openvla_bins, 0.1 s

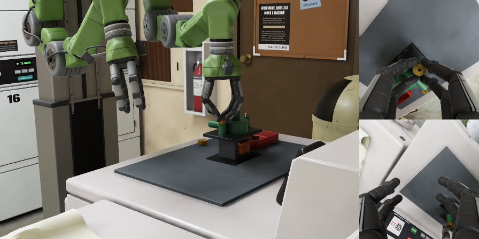R -106 -34 1078, 20 98 -3, 2 3 100, 68, tips 18 -42 147, 18 42 147, -18 42 146, -18 -42 147. L 104 -12 1184, 2 98 21, -100 4 -8, 3, tips 19 10 146, 18 -9 146, -18 -8 146, -18 9 146. Base. Camera 378, -2 -98 -22

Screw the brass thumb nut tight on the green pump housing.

128 128 128 128 128 128 138 128 128 128 128 128 128 128 128 128 128 128 128 128 127 128 127 105 123 36 128 128 128 128 128 128 128 128 128 128 128 128 128 128 128
